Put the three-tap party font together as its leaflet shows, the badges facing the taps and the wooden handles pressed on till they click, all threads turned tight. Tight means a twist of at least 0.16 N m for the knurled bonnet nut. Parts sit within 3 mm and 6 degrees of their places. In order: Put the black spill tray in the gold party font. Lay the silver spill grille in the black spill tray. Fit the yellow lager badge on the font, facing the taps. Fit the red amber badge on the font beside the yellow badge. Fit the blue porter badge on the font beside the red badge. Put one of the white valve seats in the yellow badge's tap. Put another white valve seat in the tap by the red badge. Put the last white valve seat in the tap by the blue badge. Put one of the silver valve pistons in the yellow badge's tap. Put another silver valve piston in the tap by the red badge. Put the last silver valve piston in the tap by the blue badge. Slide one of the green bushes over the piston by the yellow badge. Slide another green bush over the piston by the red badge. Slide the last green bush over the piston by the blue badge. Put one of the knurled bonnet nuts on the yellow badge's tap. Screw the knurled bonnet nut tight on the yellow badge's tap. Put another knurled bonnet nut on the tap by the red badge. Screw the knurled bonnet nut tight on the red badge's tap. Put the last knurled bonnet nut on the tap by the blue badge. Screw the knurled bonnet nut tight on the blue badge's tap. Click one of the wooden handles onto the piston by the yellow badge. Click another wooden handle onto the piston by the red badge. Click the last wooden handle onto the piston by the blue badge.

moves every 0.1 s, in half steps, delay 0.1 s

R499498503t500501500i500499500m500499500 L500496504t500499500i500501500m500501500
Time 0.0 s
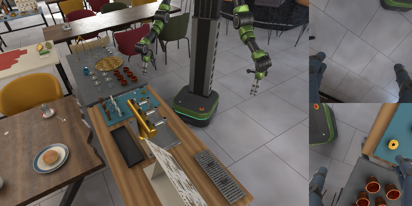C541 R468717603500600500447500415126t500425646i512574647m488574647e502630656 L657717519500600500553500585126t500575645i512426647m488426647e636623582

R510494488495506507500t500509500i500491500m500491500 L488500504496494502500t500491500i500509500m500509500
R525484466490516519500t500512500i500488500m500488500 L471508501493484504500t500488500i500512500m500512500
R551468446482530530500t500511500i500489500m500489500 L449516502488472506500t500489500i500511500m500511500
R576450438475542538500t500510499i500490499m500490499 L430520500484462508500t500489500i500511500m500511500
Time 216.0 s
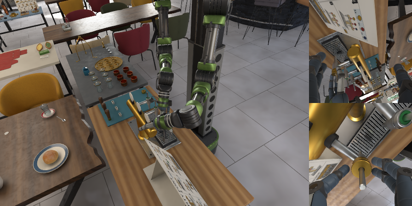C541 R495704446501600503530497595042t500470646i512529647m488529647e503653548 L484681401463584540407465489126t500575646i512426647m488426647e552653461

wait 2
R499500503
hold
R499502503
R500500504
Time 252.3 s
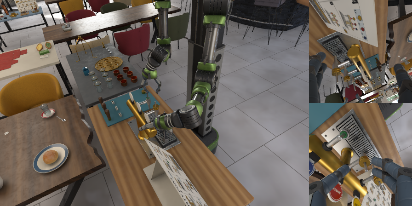C541 R478682484504599486600495497042t500470645i512529646m488529646e502662571 L484681401463584540407465489126t500575646i512426647m488426647e552653461

R466538629506538499500
R467544626506538499500
R466548624506538499500
R467552623505538497500
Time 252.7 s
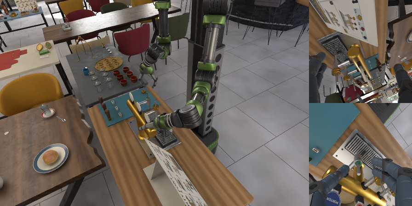C541 R472688506503599488597494475042t500470645i512529646m488529646e503664587 L484681402463584540407465489126t500575646i512426647m488426647e552653461

R469556622505538497500
R470558620505538497500
R469562618506538499500
R468564616506538499500
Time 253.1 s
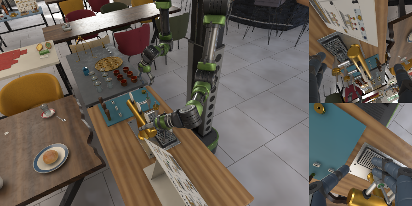C541 R466697526502599490589493454042t500470645i512529646m488529646e507664603 L484681402463584540407465489126t500575646i512426647m488426647e552653461

R469568613506538499500
R471572612506538499500
R472576610506538499500
R472578607506538499500
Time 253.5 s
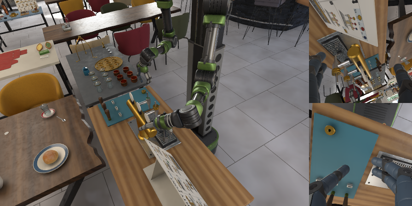C541 R461708545502600493576494436042t500470645i512529646m488529646e515661613 L484681402463584540407465489126t500575646i512426647m488426647e552653461

R475584603504538500500
R475588599504538500500
R478596591504536500500
R479602581506534499500
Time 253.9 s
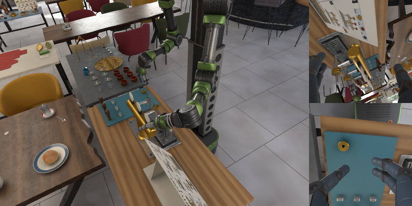C541 R456723563502600495560495420042t500470645i512529646m488529646e524659615 L484681402463584540407465489126t500575646i512426647m488426647e552653461

R484594560504524500500
R491580539
R495550521
R498526510
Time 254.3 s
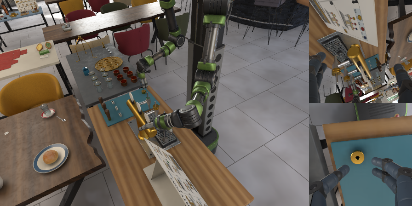C541 R453738573502600497547496412042t500470645i512529646m488529646e527660610 L484681402463584540407465489126t500575646i512426647m488426647e552653461

hold
hold
hold
R501510502
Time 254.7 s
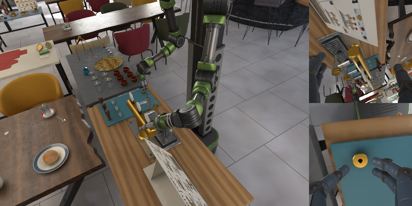C541 R453742575502600497547497412042t500470645i512529646m488529646e527660609 L484681402463584540407465489126t500575646i512426647m488426647e552653461

R501524502
R501542502
R499550503
R499546503
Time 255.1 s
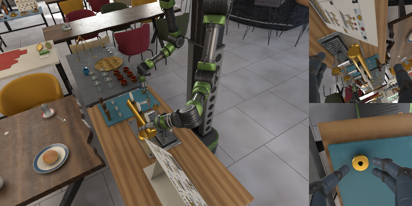C541 R453746575502600498547497412042t500470645i512529646m488529646e526660609 L484681402463584540407465489126t500575646i512426647m488426647e552653461

R501534502
R501518502
hold
R500502500498500501500
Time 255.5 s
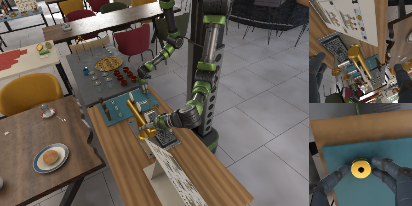C541 R453752575502600498547497412042t500470645i512529646m488529646e524661607 L484681402463584540407465489126t500575646i512426647m488426647e552653461

R501500502
R501500502
hold
Rt500505500i500496500m500495500
hold
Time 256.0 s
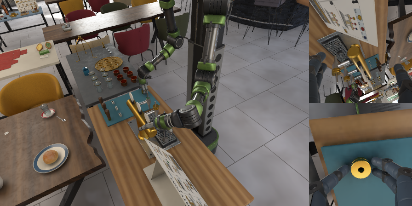C541 R453752575501600497547497412042t500470645i512529646m488529646e524661607 L484681402463584540407465489126t500575646i512426647m488426647e552653461

Rt500505500i500496500
Rt500505500i500496500m500495500
Rt500499500i500496500
Rt500499500i500496500m500495500
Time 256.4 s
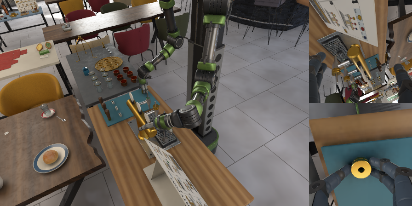C541 R453752575501600497547497412032t500475646i512525646m488524647e524661607 L484681402463584540407465489126t500575646i512426647m488426647e552653461

Rt500505499i500498500m500498500
Rt500512496i500495498m500494498
Rt500518494i500491497m500490497
Rt500517494i500489496m500489496
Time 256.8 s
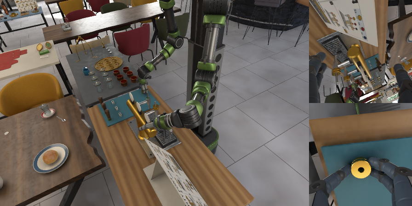C541 R453752575501600497547497412030t500476645i512524646m488523647e524661607 L484681402463584540407465489126t500575646i512426647m488426647e552653461

R501494502i500488497m500488496
R501488502m500487496
R501478502
R501472502
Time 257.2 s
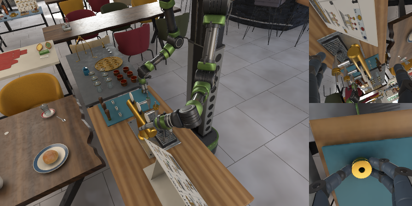C541 R453751575501600497547497412028t500477644i512523646m488523647e524661608 L484681402463584540407465489126t500575646i512426647m488426647e552653461

R501472502
R501480502
hold
hold
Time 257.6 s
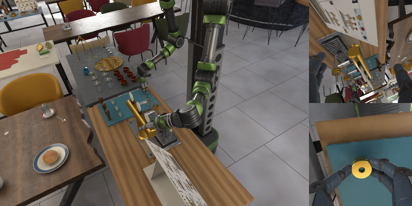C541 R453747575501600497547497412028t500477644i512523646m488523647e526660608 L484681402463584540407465489126t500575646i512426647m488426647e552653461

hold
R502480495500488500500
R504460487500476500500
R507442474499462498500
R508436464499456498500
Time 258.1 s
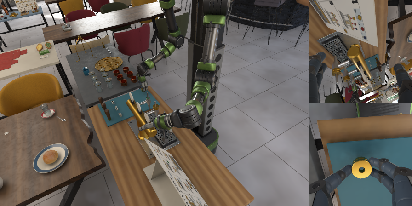C541 R453744574502600497551497414028t500477644i512523646m488523647e526660610 L484681402463584540407465489126t500575646i512426647m488426647e552653461

R510434454499452498500
R511436447500452500500
R513438443500452500500
R514440441499450498500
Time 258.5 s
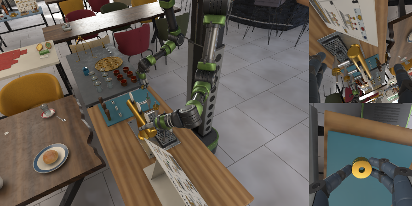C541 R454734566503600498572496431028t500477644i512523646m488523647e526659614 L484681402463584540407465489126t500575646i512426647m488426647e552653461

R513442439499450498500
R513444439499450498500
R514446436499452498500
R514446436499452498500t500514496i500488496
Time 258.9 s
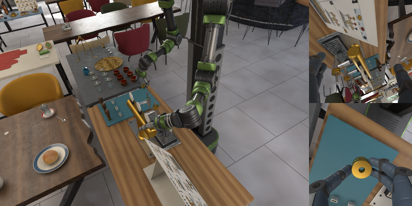C541 R456725557504600499587496451028t500477644i512523646m488523647e522659617 L484681402463584540407465489126t500575646i512426647m488426647e552653461

R513448434499450498500
R513448434499450498500
R515450434499450498500
R515450434497452499500
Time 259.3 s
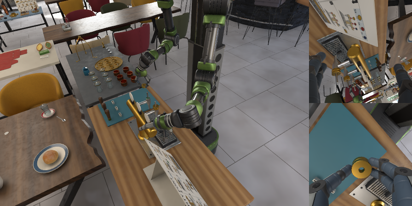C541 R459715545505600501598495482028t500477645i512523646m488523647e517660616 L484681402463584540407465489126t500575646i512426647m488426647e552653461

R515450434497452499500
R515450434497450499500
R515452434500450500500
R516454431500450500500
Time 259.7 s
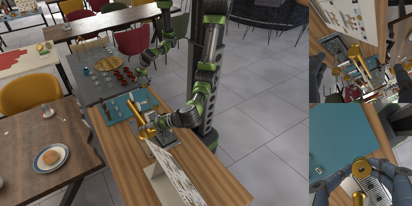C541 R461707533505600501599495511028t500477645i512523646m488523647e513662611 L484681402463584540407465489126t500575646i512426647m488426647e552653461

R516454431499452498500
R516454431499452498500
R516454431499452498500
R515456429499450498500
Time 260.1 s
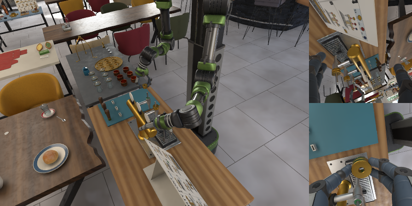C541 R463699521505600503592494538028t500477645i512523646m488523647e508663604 L484681402463584540407465489126t500575646i512426647m488426647e552653461

R515458429499450498500
R515460429499450498500
R517462428499452498500
R517464428499454498500
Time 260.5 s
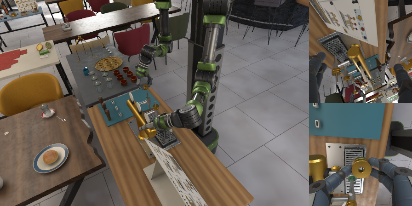C541 R466692509504600505577494563028t500477645i512523646m488523647e504664594 L484681402463584540407465489126t500575646i512426647m488426647e552653461

R516476431497466499500
R513488439498480501500
R509496461
R506496481
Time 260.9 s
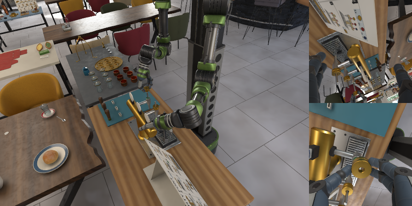C541 R468688497503600506562494578028t500477645i512523646m488523647e501664584 L484681401463584540407465489126t500575646i512426647m488426647e552653461

hold
R501496502499500498500
hold
hold
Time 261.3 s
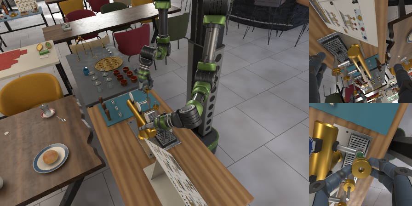C541 R469688494503600505561494579028t500477645i512523646m488523647e501664582 L484681402463584540407465489126t500575646i512426647m488426647e552653461

hold
R500510504497500499500
R500520504496500500500
R499524507496500500500
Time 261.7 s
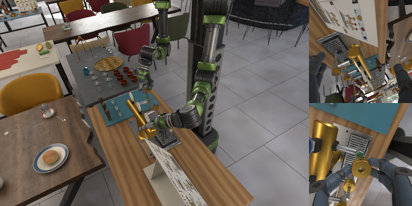C541 R469689494504600505561494579028t500477645i512523646m488523647e501664582 L484681401463584540407465489126t500575646i512426647m488426647e552653461

R500518504
R500516504
R501518502
R501528502
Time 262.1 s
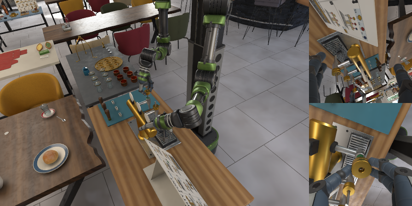C541 R469693494504600503561495579028t500477645i512523646m488523647e501664585 L484681402463584540407465489126t500575646i512426647m488426647e552653461

R501538502
R500542504
R500540504
R500532504
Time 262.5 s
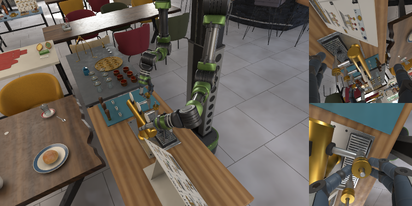C541 R469699494504600503561495579028t500477645i512523646m488523647e502664586 L484681401463584540407465489126t500575646i512426647m488426647e552653461

R501522502498502501500
R501510502498516501500
R501504502500532500500
R499500503500544500500i500488496m500486495
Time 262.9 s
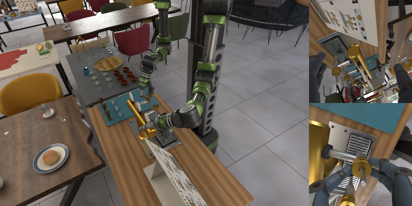C541 R469703494504600503564495577028t500477645i512523646m488523647e502664587 L484681402463584540407465489126t500575646i512426647m488426647e552653461

R499500503500548500500
R499500503500550500500
R499500503500550500500
R499500503500550500500
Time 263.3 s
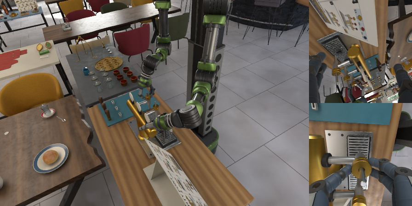C541 R469703494505600502583495556028t500477645i512523646m488523646e502664586 L484681402463584540407465489126t500575646i512426647m488426647e552653461

R500500504500550500500
R500500504500550500500
R500500504500548500500
R499500503500534500500
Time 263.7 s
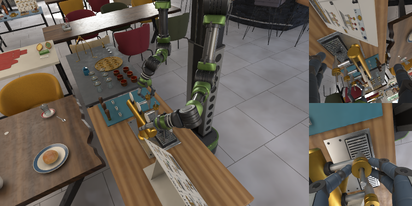C541 R469703494505600500595495530028t500477645i512523646m488523646e502664583 L484681401463584540407465489126t500575646i512426647m488426647e552653461

hold
hold
hold
hold
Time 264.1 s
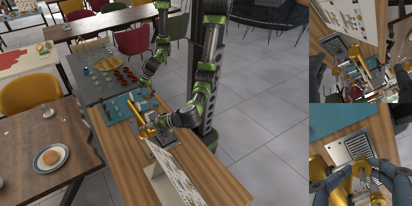C541 R469703494505600499598495519028t500477645i512523646m488523646e501663581 L484681402463584540407465489126t500575646i512426647m488426647e552653461

Rt500507498i500494498m500493498
Rt500499500i500499500m500499500
Rt500498500i500501500m500501500
Rt500497500i500502500m500502500
Rt500497500i500503500m500503500
Rt500497500i500503500m500503500
Ri500503500
Rt500498500i500501500m500502500
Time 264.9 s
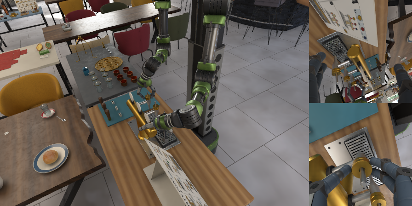C541 R469703494505600500598495519036t500473645i512527646m488526647e501663581 L484681401463584540407465489126t500575646i512426647m488426647e552653461

R504500503499500507500
R506500503499500519500t500498500
R507502505497500529500m500501500
R508504507494500537500i500501500
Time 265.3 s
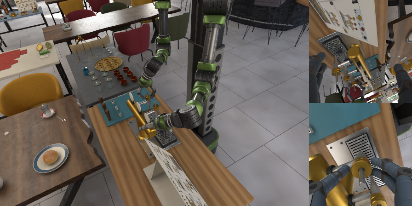C541 R469703494499600499598501519040t500471645i512528646m488528647e502663582 L484681401463584540407465489126t500575646i512426647m488426647e552653461

R509506513494500537500
R510508519493500538500
R512508523492500536500
R515510528493500535500
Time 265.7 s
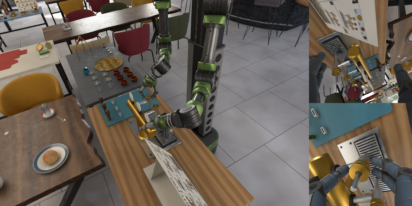C541 R470704496478597496596523518042t500470645i512529646m488529647e503664587 L484681402463584540407465489126t500575646i512426647m488426647e552653461

R523508531494496528500
R532506535496490518500
R543502530497484508500t500502500
R550500519499482503500t500504500
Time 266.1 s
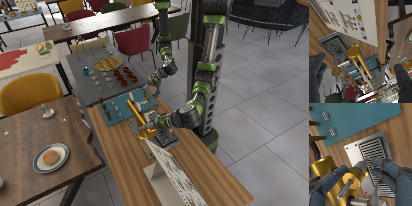C541 R473705501463593492591537520045t500466646i512529646m488529647e504664594 L484681401463584540407465489126t500575646i512426647m488426647e552653461

R551500498500480500500t500506500
R545500479499478498500t500507500
R533500460499476498500
R515500447501476497500
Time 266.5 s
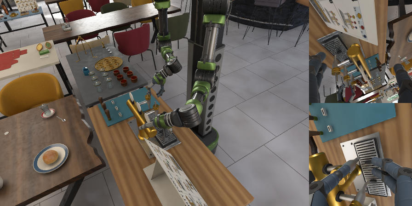C541 R481705502464592488588538529038t500473645i512529646m488529647e503664599 L484681402463584540407465489126t500575646i512426647m488426647e552653461

R495502451502478499500t500498500
R474500459502478499500t500496500
R458498477499478498500t500495500
R447498494499478498500t500493501
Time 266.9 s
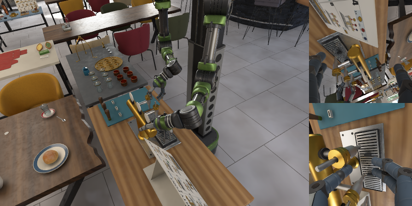C541 R481706494465593485584538539036t500476645i512529646m488529647e503664595 L484681401463584540407465489126t500575646i512426647m488426647e552653461

R445498515498480501500t500493501
R448498534500480500500t500493501
R461500550500482500500
R478498557500480500500
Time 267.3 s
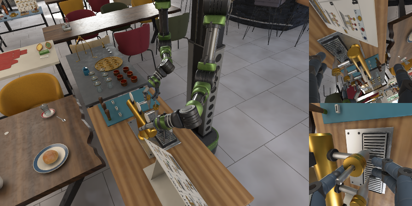C541 R472706494468593480578537551045t500467646i512529646m488529647e504664600 L484681401463584540407465489126t500575646i512426647m488426647e552653461

R498498557498480501500t500501500
R517500554498480501500t500503500
R533500541498480501500t500504500
R543500527500480500500t500506499
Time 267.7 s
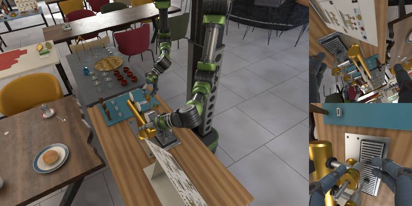C541 R471706504471593476571538559048t500464646i512529646m488529647e505662612 L484681402463584540407465489126t500575646i512426647m488426647e552653461

R549500504499480498500t500507499
R551500480499482498500t500507499
R541500458499486498500
R523500445
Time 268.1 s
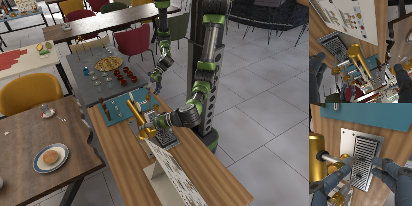C541 R478706505473593473565538566038t500473645i512529646m488529647e504661618 L484681402463584540407465489126t500575646i512426647m488426647e552653461

R500498444
R478500450t500495501
R460500467t500493501
R445500486500500500500t500491502
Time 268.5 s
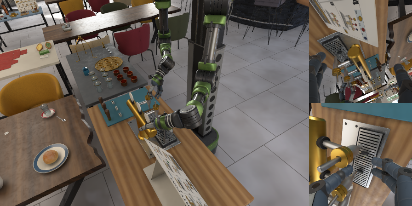C541 R479706496474593473563538567035t500477644i512529646m488529647e504662610 L484681401463584540407465489126t500575646i512426647m488426647e552653461

R442500510t500490502
R447498532
R466498547
R487498557
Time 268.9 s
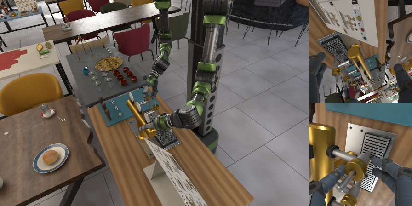C541 R470706497474593473563537568046t500466646i512529646m488529647e506663609 L484681401463584540407465489126t500575646i512426647m488426647e552653461

R510500553t500502499
R530500545t500504499
R544500529t500505499
R557498509t500507499
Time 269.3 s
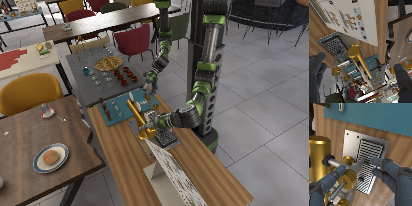C541 R471706505474593473564537567048t500464646i512529646m488529647e507661617 L484681402463584540407465489126t500575646i512426647m488426647e552653461

R557498484t500507499
R551500460t500505499
R535500455t500501500
R519500467t500498501
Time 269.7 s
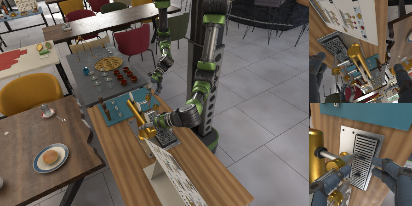C541 R479706504474592473564538567037t500474644i512529646m488529647e503661618 L484681402463584540407465489126t500575646i512426647m488426647e552653461

Rt500496501
Rt500496501
Rt500496501
Rt500495501
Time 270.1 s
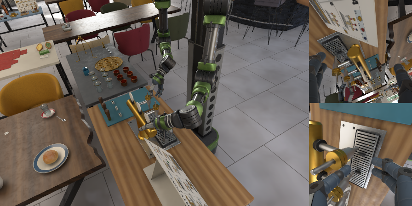C541 R481707500474593473564537567038t500474645i512529646m488529647e503662614 L484681401463584540407465489126t500575646i512426647m488426647e552653461

R497498499t500495501
R492498484t500494501
R484498470
R470500464t500493501
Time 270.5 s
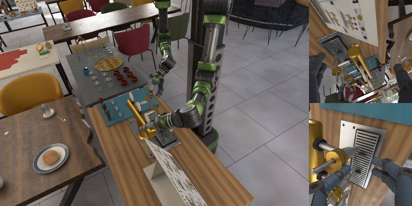C541 R481706499474593473563537568038t500473645i512529646m488529647e503662613 L484681402463584540407465489126t500575646i512426647m488426647e552653461

R457500470t500492501
R449500488t500492501
R446500508
R453500527
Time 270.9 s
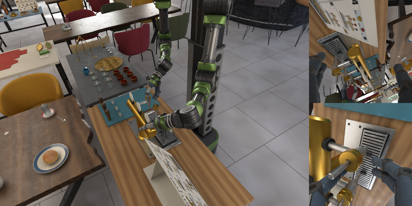C541 R474707494474593473563537568046t500466646i512529646m488529647e504663608 L484681401463584540407465489126t500575646i512426647m488426647e552653461

R467498540t500501500
R485498549t500504499
R502498551
R520500546t500505499
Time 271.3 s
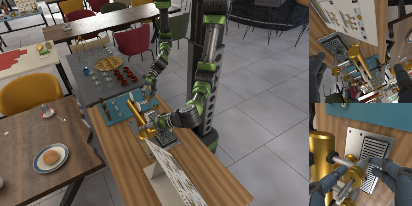C541 R469707500474593473564537567046t500465646i512529646m488529647e506662612 L484681402463584540407465489126t500575646i512426647m488426647e552653461

R536500538t500506499
R548500522t500507499
R556500503t500508499
R553500481t500506500
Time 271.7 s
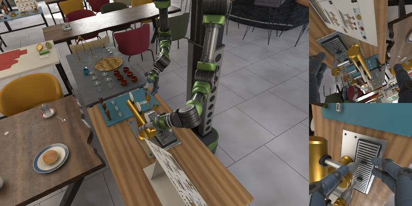C541 R473707507474593473564538567042t500469645i512529646m488529647e506660619 L484681402463584540407465489126t500575646i512426647m488426647e552653461

R546500462
R527500452t500499501
R507500449t500497501
R485500454t500495501
